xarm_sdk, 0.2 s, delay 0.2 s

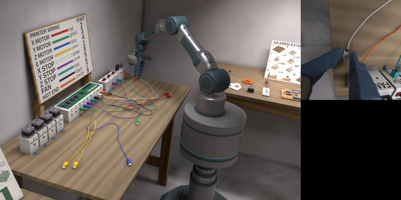R 604 -347 872, 4 16 -99, 22 96 16, 23. Base. Camera -139 1629 1701, 27 -86 -43, -94 -34 7
arm.set_servo_cartesian([604.4, -347.5, 872.3, 170.8, 0.1, 167.0])
arm.set_gripper_position(222)
base.move(0.0, 0.0, 0.0)

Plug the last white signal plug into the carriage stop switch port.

arm.set_servo_cartesian([603.9, -348.3, 851.9, 170.7, 0.4, 167.5])
arm.set_gripper_position(118)
base.move(0.1, 0.0, 0.0)
